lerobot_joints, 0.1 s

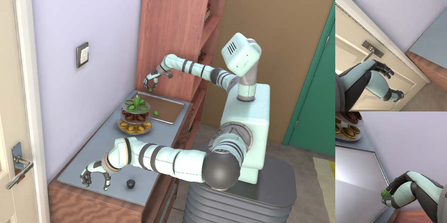R joints 37 71 -18 68 105 -68 -13, 567 -521 91, 3 -7 -100, 93 37 1, 15, tips 13 24 105, 17 51 105, 3 52 105. L joints 47 117 -49 122 98 -43 46, 441 419 197, 0 0 -100, -100 3 0, 45, tips 13 -10 105, 18 -68 106, 3 -68 106. Torso joints 224. Base. Camera 94 1142 948, 18 -85 -50, -95 -27 12
{"right_j1.pos": 36.9, "right_j2.pos": 70.6, "right_j3.pos": -17.5, "right_j4.pos": 67.5, "right_j5.pos": 105.4, "right_j6.pos": -68.4, "right_j7.pos": -13.3, "right_grip.pos": 18, "right_thumb_x.pos": 12.7, "right_thumb_y.pos": 24.0, "right_thumb_z.pos": 104.5, "right_index_x.pos": 17.4, "right_index_y.pos": 51.3, "right_index_z.pos": 105.3, "right_middle_x.pos": 3.4, "right_middle_y.pos": 51.6, "right_middle_z.pos": 105.1, "left_j1.pos": 46.8, "left_j2.pos": 116.8, "left_j3.pos": -48.8, "left_j4.pos": 121.6, "left_j5.pos": 97.5, "left_j6.pos": -43.3, "left_j7.pos": 45.5, "left_grip.pos": 56, "left_thumb_x.pos": 12.7, "left_thumb_y.pos": -10.4, "left_thumb_z.pos": 104.8, "left_index_x.pos": 18.2, "left_index_y.pos": -68.4, "left_index_z.pos": 105.7, "left_middle_x.pos": 3.4, "left_middle_y.pos": -68.2, "left_middle_z.pos": 105.6, "t1.pos": 223.5, "forward.pos": 0.0, "left.pos": 0.0, "turn_left.pos": 0.0}

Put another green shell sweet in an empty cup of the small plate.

{"right_j1.pos": 39.5, "right_j2.pos": 70.8, "right_j3.pos": -18.2, "right_j4.pos": 72.5, "right_j5.pos": 109.8, "right_j6.pos": -74.2, "right_j7.pos": -12.6, "right_grip.pos": 0, "right_thumb_x.pos": 13.7, "right_thumb_y.pos": 31.4, "right_thumb_z.pos": 102.6, "right_index_x.pos": 17.0, "right_index_y.pos": 46.2, "right_index_z.pos": 103.5, "right_middle_x.pos": 3.5, "right_middle_y.pos": 49.6, "right_middle_z.pos": 104.4, "left_j1.pos": 46.8, "left_j2.pos": 116.7, "left_j3.pos": -48.8, "left_j4.pos": 121.5, "left_j5.pos": 97.5, "left_j6.pos": -43.4, "left_j7.pos": 45.5, "left_grip.pos": 57, "left_thumb_x.pos": 12.8, "left_thumb_y.pos": -10.5, "left_thumb_z.pos": 104.8, "left_index_x.pos": 18.2, "left_index_y.pos": -68.6, "left_index_z.pos": 105.8, "left_middle_x.pos": 3.5, "left_middle_y.pos": -68.3, "left_middle_z.pos": 105.5, "t1.pos": 223.5, "forward.pos": 0.0, "left.pos": -0.1, "turn_left.pos": 0.0}
